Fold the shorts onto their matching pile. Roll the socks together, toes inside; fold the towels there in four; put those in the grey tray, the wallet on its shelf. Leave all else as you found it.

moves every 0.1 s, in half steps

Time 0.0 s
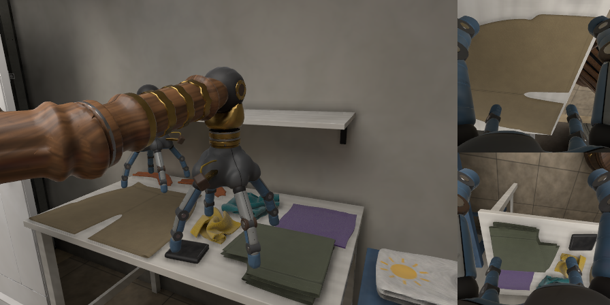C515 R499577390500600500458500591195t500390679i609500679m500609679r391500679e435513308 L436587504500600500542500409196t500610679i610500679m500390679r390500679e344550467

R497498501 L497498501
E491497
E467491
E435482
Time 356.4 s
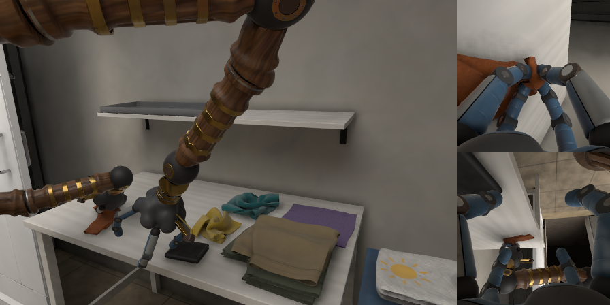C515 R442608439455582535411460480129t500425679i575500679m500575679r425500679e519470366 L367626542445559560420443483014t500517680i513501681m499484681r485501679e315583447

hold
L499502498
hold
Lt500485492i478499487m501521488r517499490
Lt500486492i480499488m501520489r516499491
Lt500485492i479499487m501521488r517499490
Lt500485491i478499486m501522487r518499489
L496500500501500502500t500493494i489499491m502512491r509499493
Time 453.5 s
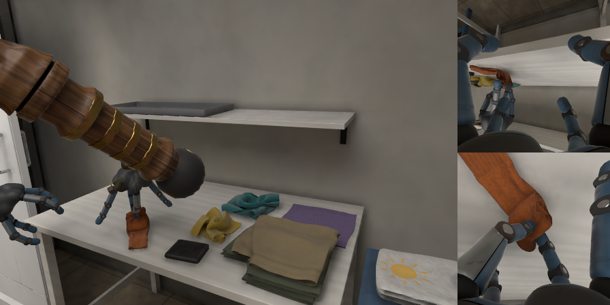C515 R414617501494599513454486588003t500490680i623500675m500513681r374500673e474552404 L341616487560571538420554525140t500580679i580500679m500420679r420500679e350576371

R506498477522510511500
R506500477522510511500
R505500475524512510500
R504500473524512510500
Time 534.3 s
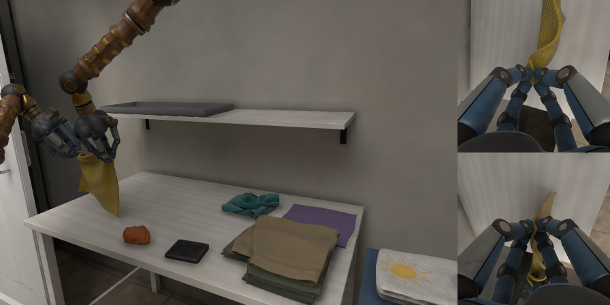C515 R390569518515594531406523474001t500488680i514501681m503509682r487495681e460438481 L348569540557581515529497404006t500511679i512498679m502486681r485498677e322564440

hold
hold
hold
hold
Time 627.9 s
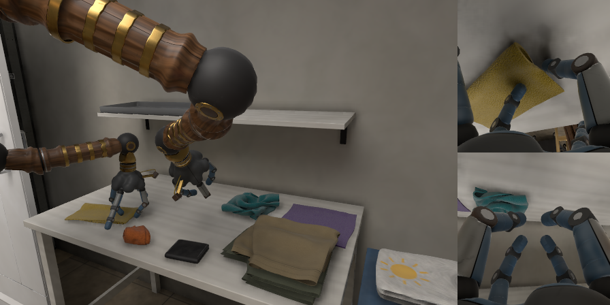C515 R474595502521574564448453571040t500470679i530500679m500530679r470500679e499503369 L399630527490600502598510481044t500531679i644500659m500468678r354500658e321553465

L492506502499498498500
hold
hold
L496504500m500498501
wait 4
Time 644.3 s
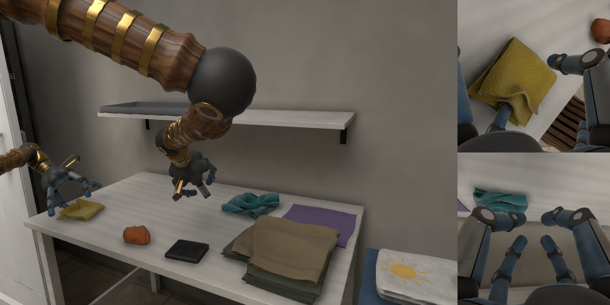C515 R474595502521574564448453571040t500470679i530500679m500530679r470500679e499503369 L347619538570571486569429487077t500542679i644500660m500446681r354500657e293563443

L482476500500500504500m500499501
L483472502503502505500m500507499
L483470502501502506500m500512498
L485470501500500504500m500512498
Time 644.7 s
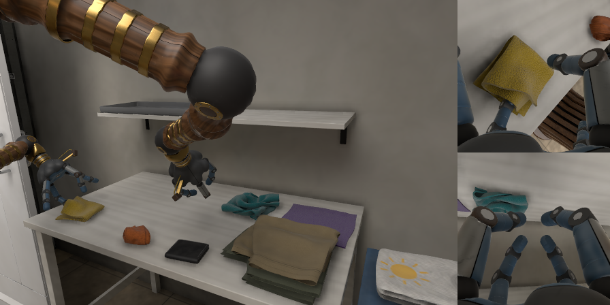C515 R474595502521574564448453571040t500470679i530500679m500530679r470500679e499503369 L344613538566574487572432486070t500542679i644500660m500452680r354500657e292563443

L486470503500500504500
L485472501500500504500m500504499
L487476500502500504500
L489480501
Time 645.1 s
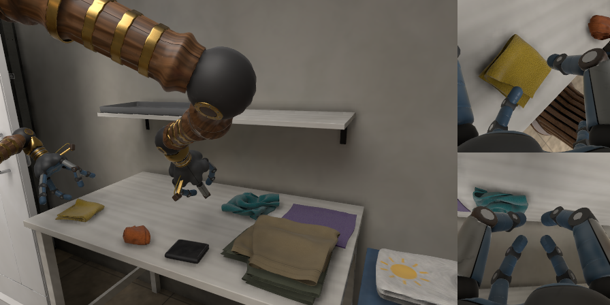C515 R474595502521574564448453571040t500470679i530500679m500530679r470500679e499503369 L341608539564576488574435485065t500542679i644500660m500458679r354500657e292563443

L491486500499500503500
L494490501
hold
L497498499
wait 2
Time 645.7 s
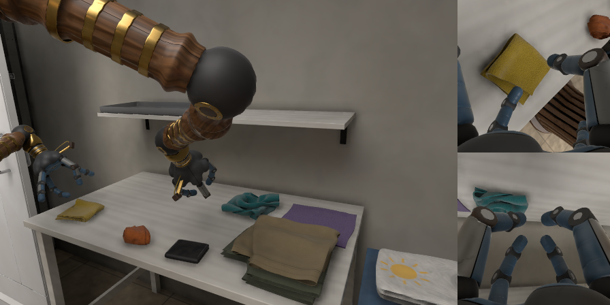C515 R474595502521574564448453571040t500470679i530500679m500530679r470500679e499503369 L340606539563576488575435486065t500542679i644500660m500458679r354500657e292563444

Li503500497
Lt500509503i498500501m500491503r505500505
Lt500531506i487500509m500469505r516500512
Lt500549503i476500514m500447502r528500518
Lt500551498i478500512m500444497r530500517
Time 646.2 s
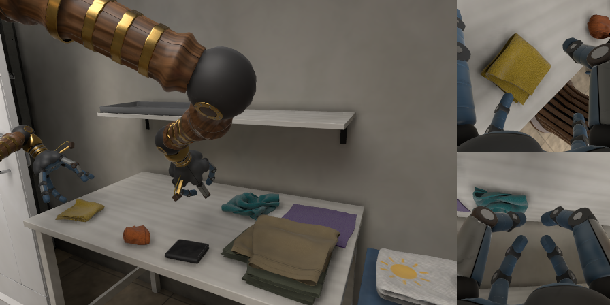C515 R474595502521574564448453571040t500470679i530500679m500530679r470500679e499503369 L340606539563576488575435486144t500582685i624500674m500419684r374500672e292563444

Lt500536494i481500508m500461494r521500510
Lt500519495
Lt500508498
Lt500503499
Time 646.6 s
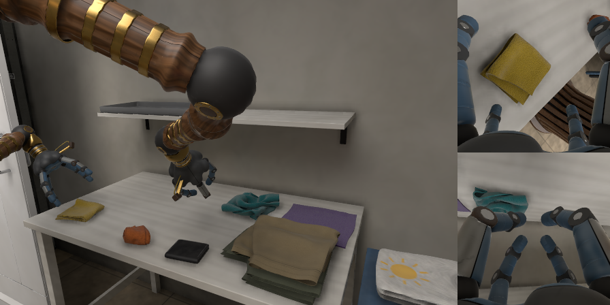C515 R474595502521574564448453571040t500470679i530500679m500530679r470500679e499503369 L340606539563576488575435486196t500610679i611500679m500391679r390500679e292563444

Ri501500500r499500500 Lt500499500i498500500m500501500r501500500
R500500500t500494500i506500500m500506500r494500500 L499494498502502499500t500487500i493500500m500506500r507500500
R502502504498502501500t500489500i512500500m500511500r488500500 L502488495503502496500i488500500m500512500r512500500
R505504509t500488500i512500500m500512500r488500500 L504482491505504493500t500490499i489500500m500512500r512500500
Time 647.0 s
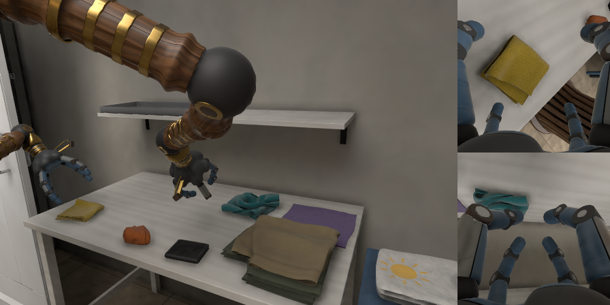C515 R475596502521574564449453572051t500464679i535500679m500535679r465500679e499503369 L341605539564576488574435484182t500599679i603500679m500398679r397500679e292563444

R508508511498502501500t500493500 L507476487506504490500t500495500i489500500m500511500r512500500
R508510511498502501500 L509472486505506488500t500495500i489500500m500511500r512500500
R508508511498502501500i501500500 L509472486507506487500t500496500i489500500m500511500r512500500
R508508511498504501500 L509472486507506487500t500495500i489500500m500511500r512500500
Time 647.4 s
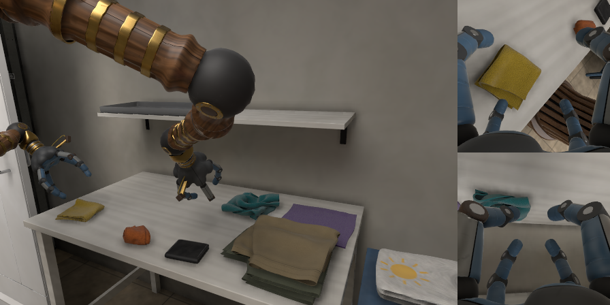C515 R477598505521575562450453573065t500457679i543500679m500543679r457500679e498503373 L343599536569571489568430478161t500592679i589500679m500412679r412500679e292564441

R508508511 L509472486507506487500t500493500i489500500m500511500r512500500
R508508511498502501500 L509474486507506487500t500492500i489500500m500512500r512500500
R510508510497504499500 L507476487507506487500t500491500i489500500m500512500r512500500
R510508510497504499500 L508476489505506488500t500491500i489500500m500512500r512500500
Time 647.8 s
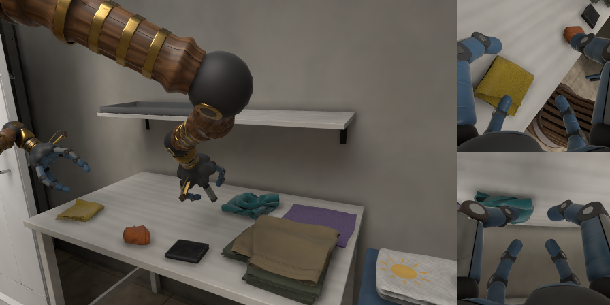C515 R480600508523577560453454575066t500457679i543500679m500543679r457500679e498504376 L346593533575565489561426471137t500583679i575500679m500426679r427500679e292564438

R506508511498502501500 L510476488505506488500t500491500i488500500m500512500r512500500
R507508510498502501500 L510478488507506487500t500491500i488500500m500512500r512500500
R507506510498502501500 L509480486507506487500t500491500i488500500m500512500r512500500
R507506510498504501500 L509482486507506487500t500489500i488500500m500512500r512500500
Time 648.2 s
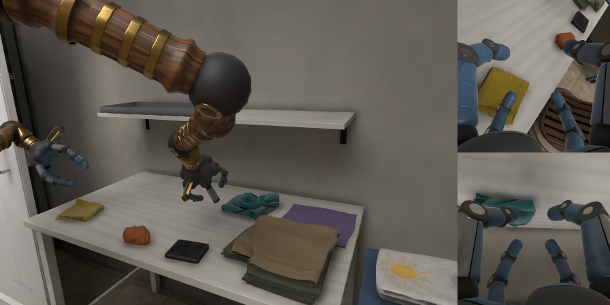C515 R482603511523578559455455577066t500457679i543500679m500543679r457500679e497504380 L349588530580558489551422464108t500570679i560500679m500442679r443500679e291564436

R507506510498504501500 L508484489507506487500t500488500i487500500m500512500r512500500
R507506510497502499500 L508486489507504487500t500488500i487500500m500513500r512500500
R507506510497502499500 L510486488507504487500t500487500i487500500m500513500r512500500
R506506511498502501500 L510486488508502489500t500487500i487500500m500513500r512500500
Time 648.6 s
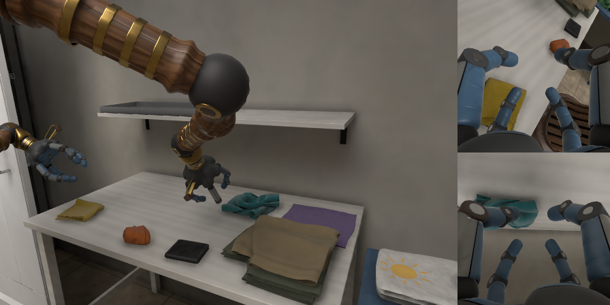C515 R484604513524579557456456579066t500457679i543500679m500543679r457500679e497504383 L351585528585552489544420458081t500556679i546500679m500455679r456500679e291565433

R507506510498502501500 L510488488510500488500t500487500i487500500m500513500r512500500
R506504508498502501500e501492522 L509488486510500488500t500487500i494500500m500506500r506500500
R506504508498502501500 L507488487510500488500t500487500i493500500m500505500r506500500
R506504508498502501500 L507488487510500488500t500497499i497500499m500503499r503500499
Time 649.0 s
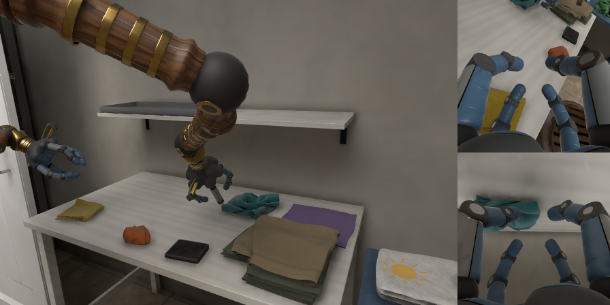C515 R486606515524580555458457580066t500457679i543500679m500543679r457500679e497503387 L354582526589545493537420452051t500537679i534500680m500467679r467500679e291565428

R506504508498502501500 L508488489510500488500t500496498i490500497m500509497r509500497
R506504508497502499500 L510488488510502488500t500496500i498500500m500501500r501500500
R505504509498502501500 L510490488509500486500t500496499i496500498m500504498r504500498
R506504511498502501500 L510492488509500486500t500492497i490500495m500510495r510500495
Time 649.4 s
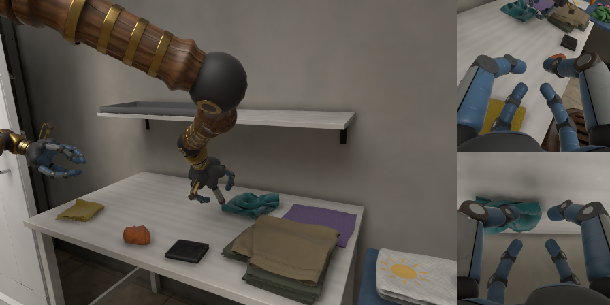C515 R488608517524581554460458581066t500457679i543500679m500543679r457500679e496503390 L356580524592538495530421447044t500534678i529500678m500471678r471500678e291565424

R507504510498502501500 L508490489510500488500t500498501i502500501m500497501r497500501
R506504508498502501500 L508490489508500489500t500499500i499500500m500501500r500500501
R506504506498502501500 L510492488508500489500t500495498i494500498m500506498r506500498
R504504507498502501500 L510492488510500488500t500501501i505500502m500496502r496500502
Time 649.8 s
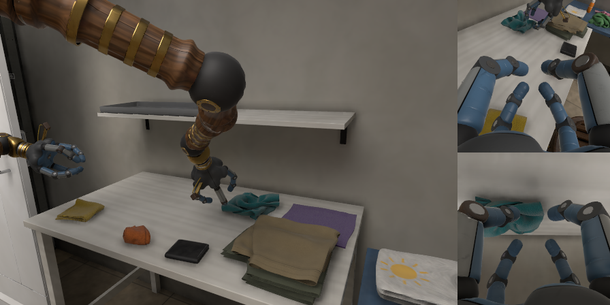C515 R490609519524582552461459583066t500457679i543500679m500543679r457500679e496503393 L359577522595531497524423441035t500530677i525500676m500475676r474500677e291565420

R505502509497504499500 L508494489510500488500t500502502
R506502508 L508494489510500488500
R504504507498502501500 L509494491510500488500m500496501
R502504508 L509496491510500488500i501500500
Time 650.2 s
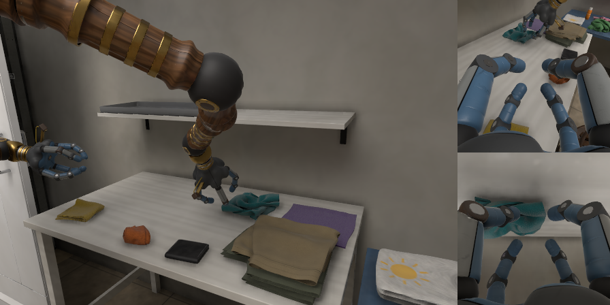C515 R491611521525583550463460584066t500457679i543500679m500543679r457500679e495503396 L361576520597523499517425436043t500531679i531500679m500469679r469500679e291564416

R504502507498502501500 L508496489510500488500
R505502504 L508498489508502489500
R505500504498502501500 L507498492508500489500
R502500504 L505500493507500492500
